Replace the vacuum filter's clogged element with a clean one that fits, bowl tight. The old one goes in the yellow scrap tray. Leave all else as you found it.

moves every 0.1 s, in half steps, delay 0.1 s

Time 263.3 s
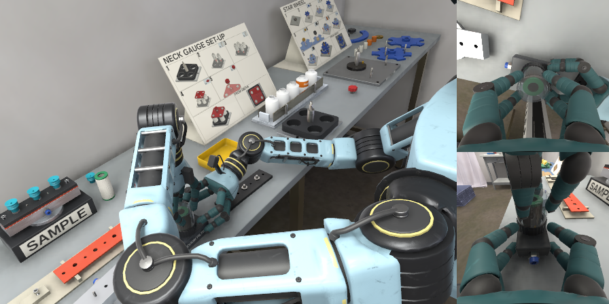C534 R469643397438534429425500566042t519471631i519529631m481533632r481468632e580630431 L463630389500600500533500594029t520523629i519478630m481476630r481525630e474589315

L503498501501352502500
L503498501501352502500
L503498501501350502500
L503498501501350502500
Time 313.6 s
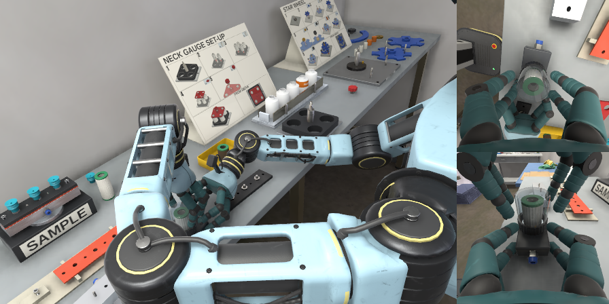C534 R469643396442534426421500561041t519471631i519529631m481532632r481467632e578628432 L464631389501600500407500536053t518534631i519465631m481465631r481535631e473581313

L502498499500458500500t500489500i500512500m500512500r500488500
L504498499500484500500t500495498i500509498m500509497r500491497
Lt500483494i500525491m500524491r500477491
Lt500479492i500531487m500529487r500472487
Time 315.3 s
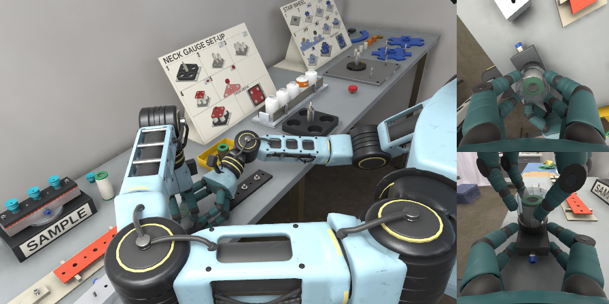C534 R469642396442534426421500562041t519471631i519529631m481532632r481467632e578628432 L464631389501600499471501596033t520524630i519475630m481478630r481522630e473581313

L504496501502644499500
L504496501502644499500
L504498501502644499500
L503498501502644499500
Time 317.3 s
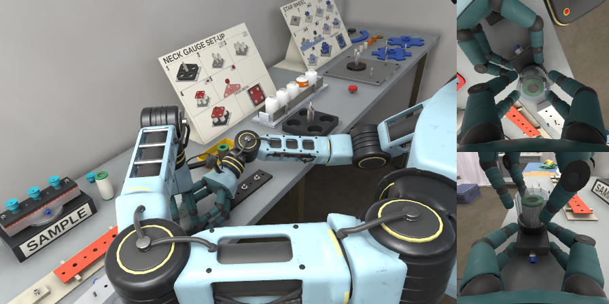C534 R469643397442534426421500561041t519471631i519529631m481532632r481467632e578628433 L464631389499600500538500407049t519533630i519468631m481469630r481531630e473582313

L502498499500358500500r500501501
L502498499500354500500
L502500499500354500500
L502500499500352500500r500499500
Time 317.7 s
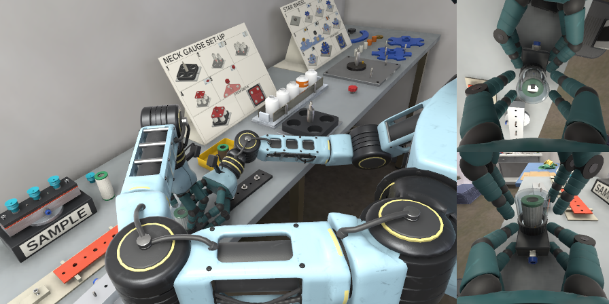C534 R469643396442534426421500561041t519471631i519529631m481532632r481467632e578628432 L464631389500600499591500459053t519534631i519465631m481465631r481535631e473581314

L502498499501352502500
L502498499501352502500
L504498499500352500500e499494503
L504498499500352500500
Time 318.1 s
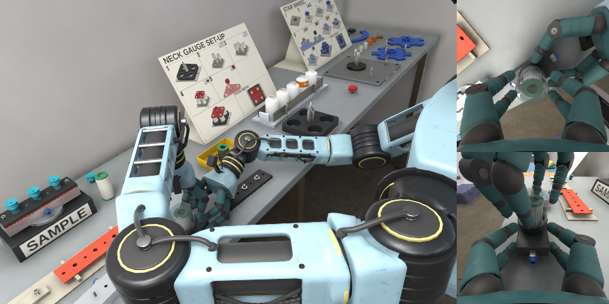C534 R469643396442534426421500561041t519471631i519529631m481532632r481467632e578628432 L464631389500600499592500539053t519534631i519465631m481465631r481535631e473582314

L502498499500352500500
L502498499500354500500
L503498501500354500500
L504498501500354500500
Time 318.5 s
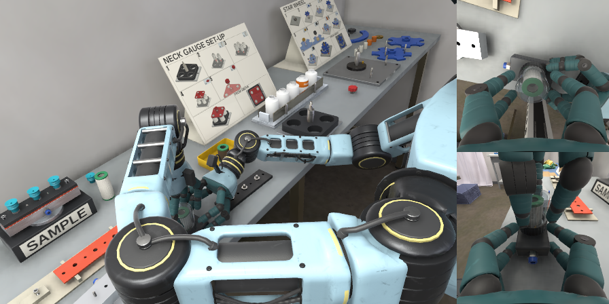C534 R469643396442534426421500561041t519471631i519529631m481532632r481467632e578628432 L464631389501600500525500597053t519534631i519465631m481465631r481535631e473581313

L504500501498352501500
L502500499498352501500
L502498499500352500500
L502498499500352500500
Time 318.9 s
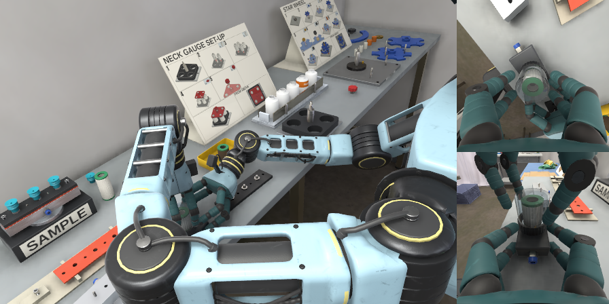C534 R469643396442534426421500561041t519471631i519529631m481532632r481467632e578628432 L464631389501600500455501589053t519534631i519465631m481465631r481535631e473582313

L502498499500352500500e499494498
L502498499500352500500
L503498501500352500500
L504498499500354500500
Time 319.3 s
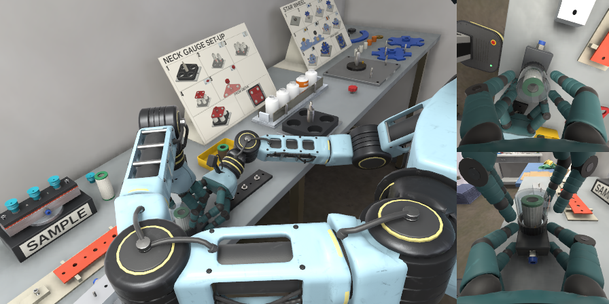C534 R469643396442534426421500561041t519471631i519529631m481532632r481467632e578628432 L464631389501600501404500528053t519534631i519465631m481465631r481535631e473581313

L504500499500376500500t500488500i500512500m500512500r500488500
L504500499500418500500
Lt500489500i500512500m500512500r500488500
Lt500494498i500509498m500509497r500491497
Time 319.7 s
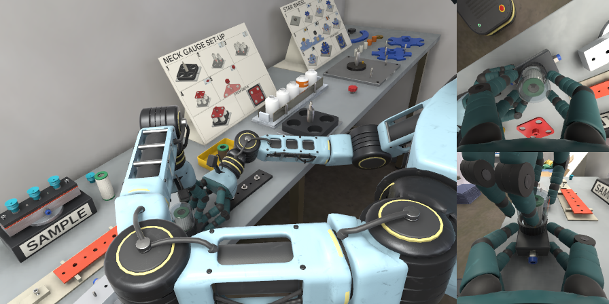C534 R469643396442534426421500561041t519471631i519529631m481532632r481467632e578628432 L464631389500600501409500459039t519527631i519472631m481472632r481528631e473582313

L504498501t500483493i500525490m500525489r500474489
Lt500472487i500539479m500539478r500460478
Li500539479
Lt499472488i500540477m500538478r500460477
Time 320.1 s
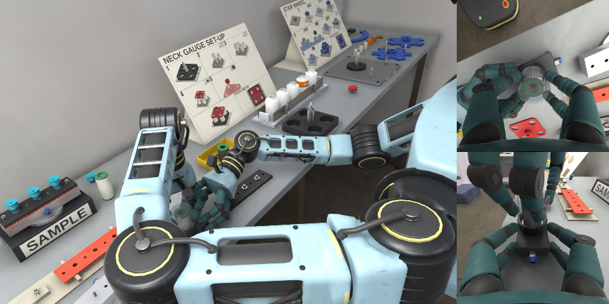C534 R469643396442534426421500561041t519471631i519529631m481532632r481467632e578628432 L464632389500600501412500453033t519525630i519476630m481478630r481524630e473582313

Li500541476m500538478r500460477
L504496501500524500500t499473488
L504496501500566500500
L504496501500606500500
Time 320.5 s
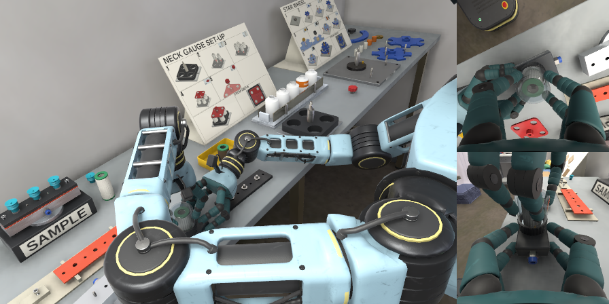C534 R469642396442534426421500561041t519471631i519529631m481532632r481467632e578628433 L464632389500600501409501459032t519524630i519476630m481478630r481523630e473582313

L503496501500630500500
L503496501500642500500
L503496501500646500500
L504496501501646502500
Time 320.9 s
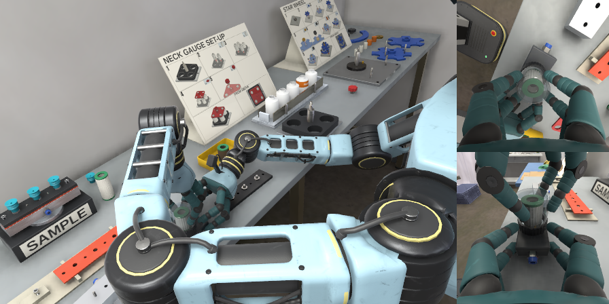C534 R469642396442534426421500561041t519471631i519529631m481532632r481467632e578628433 L464632389501600500404501527032t520524629i519476630m481478630r481523630e473582313

L504496501501644502500
L504496499501644502500e499496504
L504496499500646500500
L503496501500646500500
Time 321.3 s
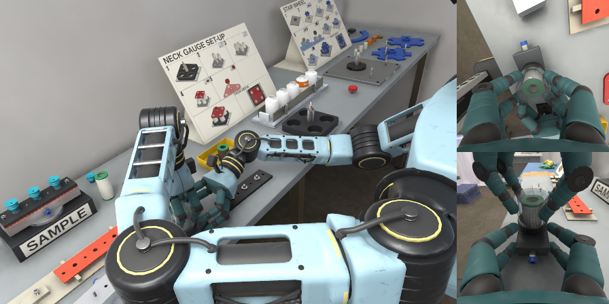C534 R469642397442534426421500562041t519471631i519529631m481532632r481467632e578628433 L464632389501600500453501588032t520524629i519476630m481478630r481523630e473582313

L503496501502646499500
L503496501502646499500
L504496501502646499500
L504496501502646499500e499492503
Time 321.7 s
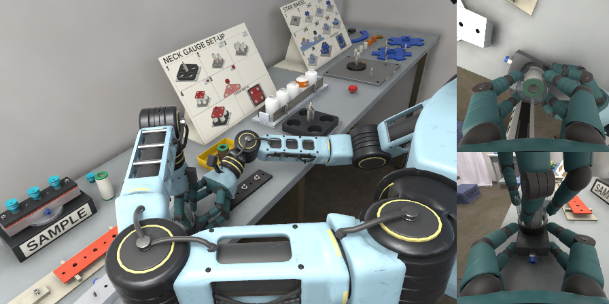C534 R469643397442534426421500562041t519471631i519529631m481532632r481467632e578628433 L463632389501600499532501595032t520524629i519476630m481478630r481523630e473582314

L504496501502644499500
L504496501502644499500
L504496501502646499500i501542475m501539478r501460477
L504496501500646500500
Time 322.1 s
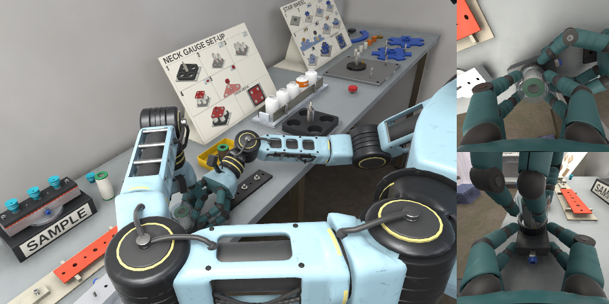C534 R469643397442534426421500562041t519471631i519529631m481532632r481467632e578628433 L463632389500600499590500543032t520524629i519476630m481478630r481523630e473581314

L504496501500646500500
L504496501500638500500
L504496501501624497500
L504496501501602497500
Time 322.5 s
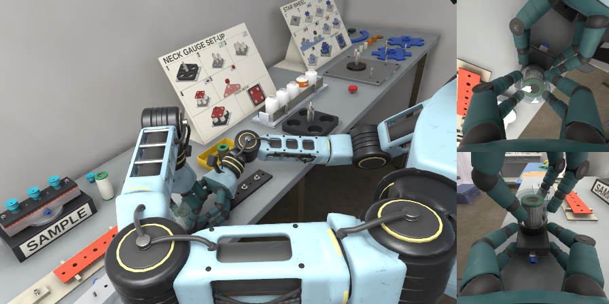C534 R469642397442534426421500561041t519471631i519529631m481532632r481467632e578628433 L463632389499600499594501466032t520524629i519476630m481478630r481523630e473581313

L504496501499578498500
L504496501500554500500
hold
L506496500
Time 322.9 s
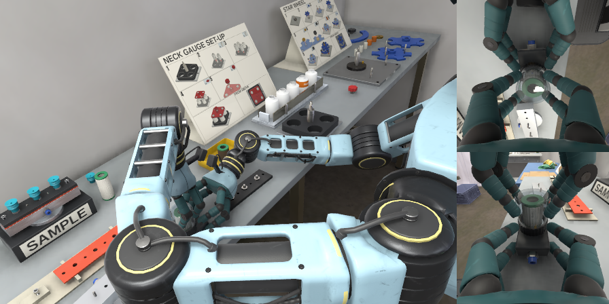C534 R469642396442534426421500562041t519471631i519529631m481532632r481467632e578628433 L463632389499600500572501430032t520524629i519476630m481478630r481523630e473582313

hold
Li501542475m501538478r501460477
Li501542475m501538478r501460477
Li501542475m501538478r501460477
L506496500499506498500i501542475m501538478r501460477
L506496500499516498500i501542475m501538478r501460477
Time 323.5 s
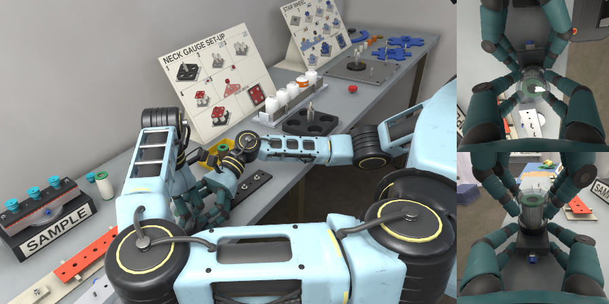C534 R469642396442534426421500562041t519471631i519529631m481532632r481467632e578628433 L463632389499600500570501428032t520523629i519476630m481478630r481523630e473582313

L506496500499520498500i501542475m501538478r501460477
Li501542475m502538478r502460477
Li501542474m502538478r502460477
Li502542474m502538478r502460477
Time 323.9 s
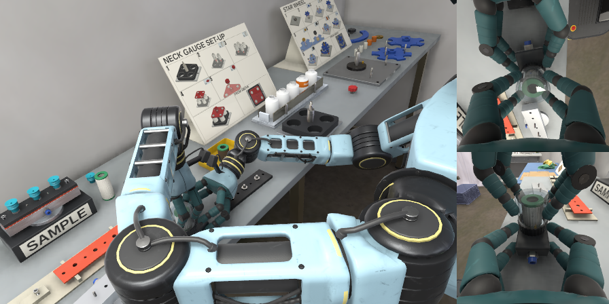C534 R469642396442534426421500562041t519471631i519529631m481532632r481467632e578628433 L463632389499600500564500423032t520523629i519476630m481478630r481523630e473582313

Li502542474m502538478r502460477
Li502542474m502538478r502460477
Li502542474m502538478r502460477
L506496500502514499500t498474489i502542474m502538478r502460477
L506496500500534500500i502542474m502538478r502460477
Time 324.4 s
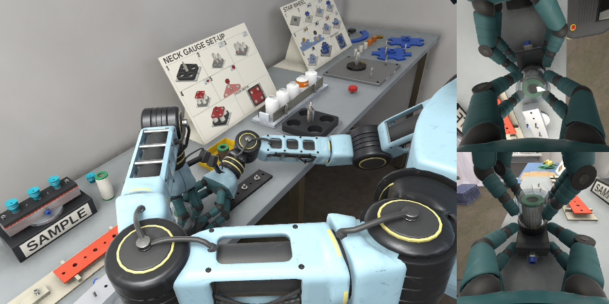C534 R469642396442534426421500562041t519471631i519529631m481532632r481467632e578628433 L463632389499600500563500422032t520523629i519476630m481478630r481523630e473582313

L506498500499542498500i502542474m502538478r502460477
L504498501499532498500i502542474m502538478r502460477
Li502542474m502538478r502460477
Li502542474m502538478r502460477
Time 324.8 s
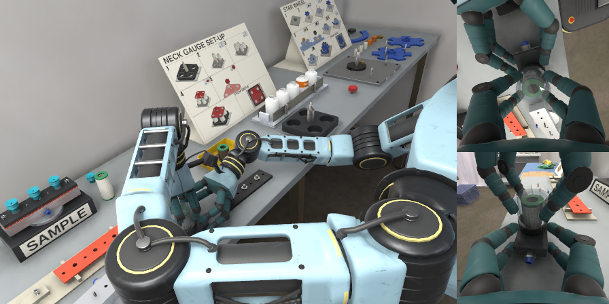C534 R469642396441534427422500563041t519471631i519529631m481529630r481464632e578628433 L463632389499600500549501413032t520524629i519476630m481478630r481523630e473582313

Rm500462485 Li502542474m502538479r502460477
Li502542474m502538479r502460477
Li502542474m502538479r502460477
Rt500487500i500514500m500474493r500534489 Lt499486496i501524491m501521492r501477492
R504498499500494500500t500475500i500526500m500488500r500523496 L508496497t501500500i500499500m500500499r500499500
Rt500471500i500530500m500499505r500514501 Lt500502500i500498500m500498500r500502500
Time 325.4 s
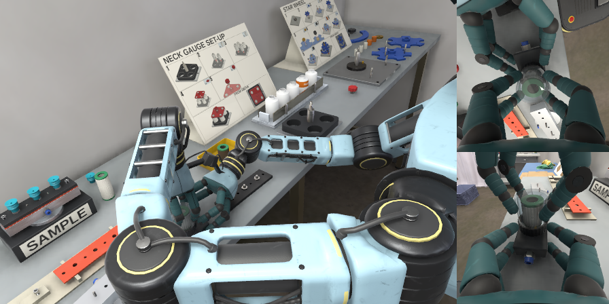C534 R469642397441534427422500563045t519469631i519531631m481529630r481464633e579628433 L463632389499600500549501413032t520524630i519476630m481478630r481523630e473582313

Rm500504505r500509502 L506496500t499504500i500497500m500496500r500504500
R503498501m500508504r500504502 L506484500t499511500i500492500m500489500r500511500
Ri500504499m500512502r500499502 L504464501t499517500i500486500m500483500r500515500
Rm500515500r500494501 L505438496506502500500t499512501i500485500m500482500
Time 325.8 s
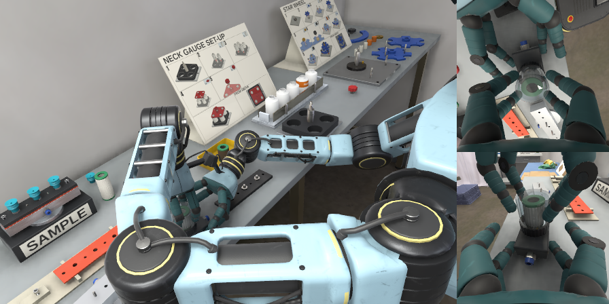C534 R469642396442534426421500561102t519441631i519559632m481535635r481464634e578628433 L463631389499600500547500412043t520529630i519470631m481473630r481528630e473582313

Rm500519497r500489500 L506418485516500503500t499506501i500492500m500487500r500507500
R508486506m500516495r500484498 L506418475528500503500i500498501m500497501
R516468516m500512496r500482496 L505432466539500503500m500502501
R527444529502502499500r500485496e517498526 L507450464546500503500i500502500
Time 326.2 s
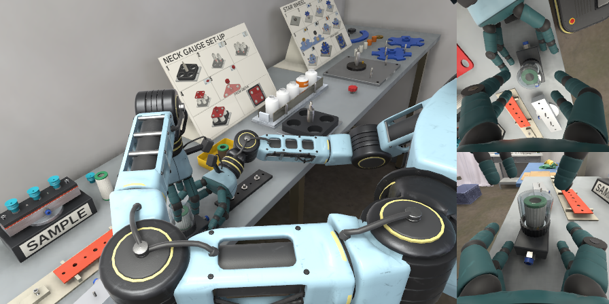C534 R469642397443534425421500561103t519440631i519560631m481553634r481455635e578627433 L464620388498600507546507412066t519540631i519458631m481456630r481539631e474579309

R536416545507506496500 L506462462548500505500
R543394551513512489500 L508468461548500505500
R545380552519518483500 L508470461549500506500m500501500
R541384545523520480500 L508470461549500506500
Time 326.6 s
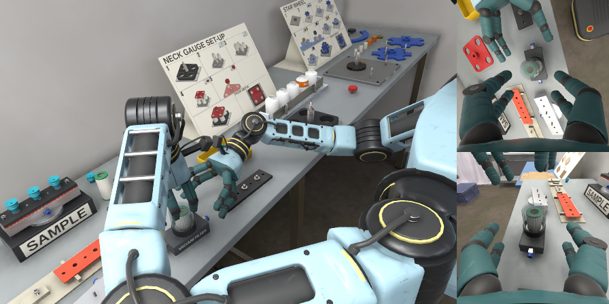C534 R474631403441538429423500563103t519440631i519560631m481559632r481441631e581626439 L464613382496594533546531417064t519540631i519460631m481459631r481539631e477579291

R533402535521520480500 L508472461550500504500
R523430524516514484500 L506474462550500504500
R516458516509508490500 L506474462550500504500
R509478508 L505476465544500504500
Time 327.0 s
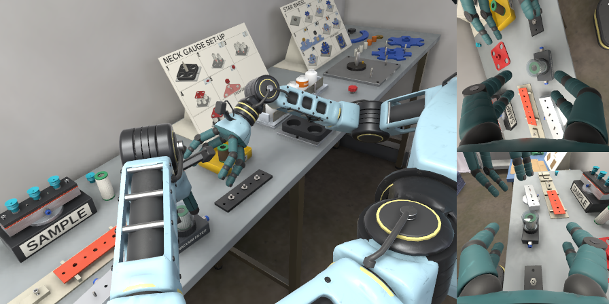C534 R479615409439552440430500571103t519440631i519560631m481560632r481441631e582618448 L465608377493582557545554429064t519540631i519460631m481460631r481539631e487580273

R506488504e496494501 L505478471537500504500e565500437
Re496502495 L504484480527500504500e545508459
hold
L502494495
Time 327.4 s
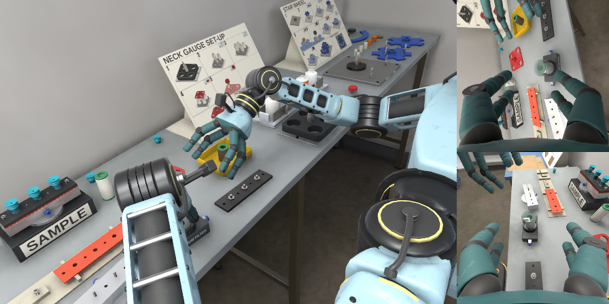C534 R480612410439554442431500572103t519440631i519560631m481560632r481441631e582616449 L465605372491567574543569442064t519540631i519460631m481460631r481539631e498579261

hold
L504498499502500499500
hold
hold
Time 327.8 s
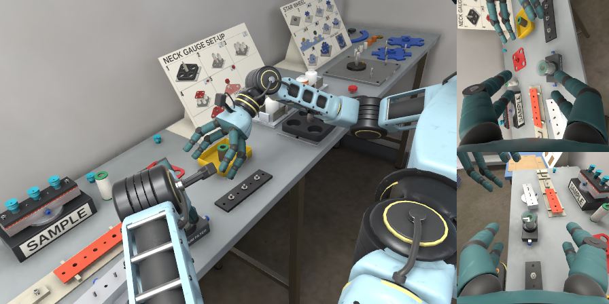C534 R480612410439554442431500572103t519440631i519560631m481560632r481441631e582617449 L465604372491565576543571444064t519540631i519460631m481460631r481539631e500580260

hold
L503498501
hold
hold
hold
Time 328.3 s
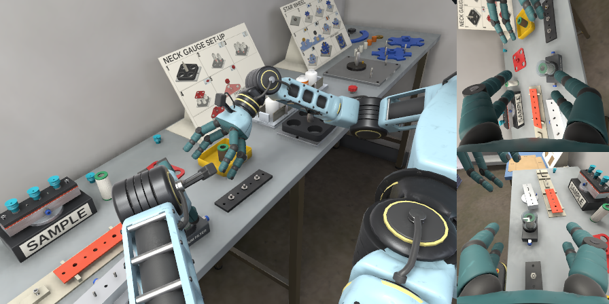C534 R480612410439554442431500572103t519440631i519560631m481560632r481441631e582617449 L465604372491564576543571445064t519540631i519460631m481460631r481539631e500580260

hold
hold
hold
hold
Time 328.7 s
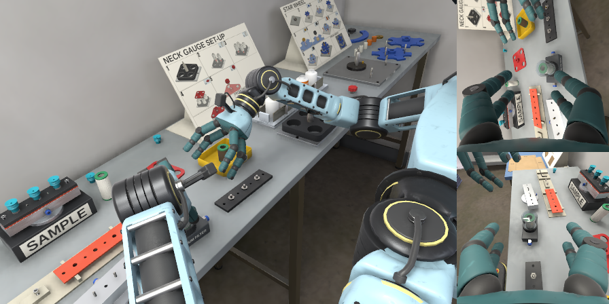C534 R480612410439554442431500572103t519440631i519560631m481560632r481441631e582617449 L465604372491564576543571445064t519540631i519460631m481460631r481539631e500580260

hold
hold
hold
hold
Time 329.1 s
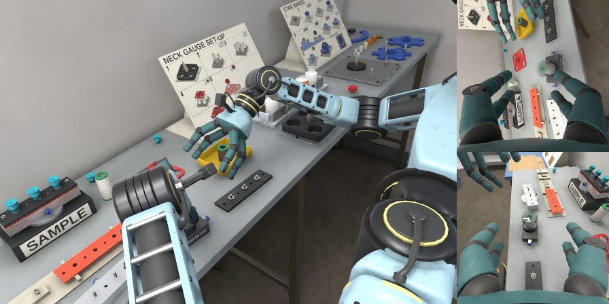C534 R480612410439554442431500572103t519440631i519560631m481560632r481441631e582617449 L465604372491564576543571445064t519540631i519460631m481460631r481539631e500580260

done
